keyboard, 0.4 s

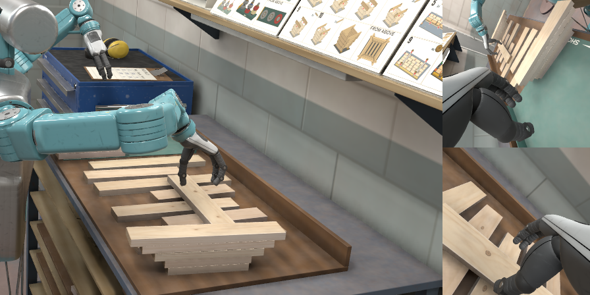R 2 605 1608, 0 100 0, 92 0 39, 68, tips 15 5 124, 21 88 125, 4 89 125. L -336 482 2163, 31 94 14, -42 0 91, 40, tips 15 -19 124, 21 -74 125, 4 -75 125. Base. Camera 696, 3 31 95, 100 -10 0

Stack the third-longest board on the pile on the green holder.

R> d8 f30 s17
